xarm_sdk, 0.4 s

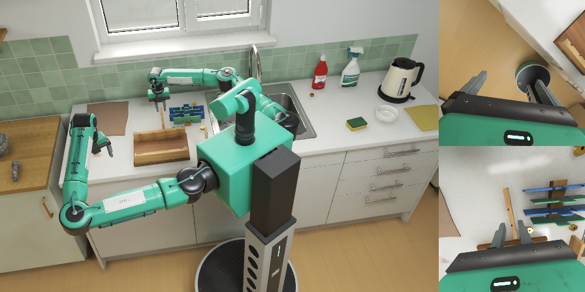R 762 -34 101, -1 0 -100, -48 -88 1, 28. L 465 443 256, 0 0 -100, 0 -100 0, 110. Base. Camera -728 727 1408, 57 -44 -70, -63 -78 -2
right.set_servo_cartesian([761.6, -34.1, 101.0, 179.7, 0.2, -28.5])
right.set_gripper_position(214)
left.set_servo_cartesian([465.4, 443.4, 256.1, 180.0, 0.0, 0.3])
left.set_gripper_position(850)
base.move(0.0, 0.0, 0.0)

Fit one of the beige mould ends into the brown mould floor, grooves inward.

right.set_servo_cartesian([763.1, -34.9, 86.2, 179.6, -0.3, -28.0])
left.set_servo_cartesian([465.0, 443.5, 256.3, 180.0, 0.1, 0.3])
